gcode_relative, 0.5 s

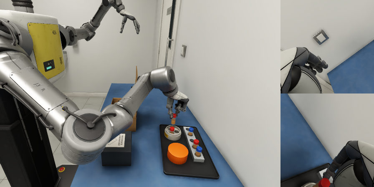R 690 -71 115, 1 0 -100, 87 50 1, 8, tips 15 31 134, 17 63 135, 7 47 71, -11 45 63. L 448 506 463, 0 0 -100, -100 0 0, 104, tips 9 10 133, 25 -112 135, 6 -113 135, -11 -113 131. Base. Camera 492 -668 480, 4 92 -40, 100 -3 4

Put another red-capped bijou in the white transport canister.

T1 G91 G1 X-4.5 Y3.3 Z-9.2 A0.2 B0.4 C-0.3 S0.0
T1 M100 (middle) 0.1 1.2 -3.6
T1 M100 (ring) 0.0 0.6 -1.0
